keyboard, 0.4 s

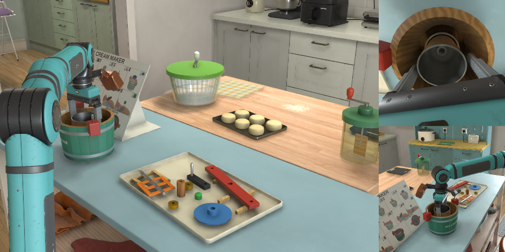R -358 574 1459, 0 100 0, -81 0 58, 109. Camera 691, 0 38 92, 100 1 0

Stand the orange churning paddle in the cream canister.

> d10 r38 s2 e2
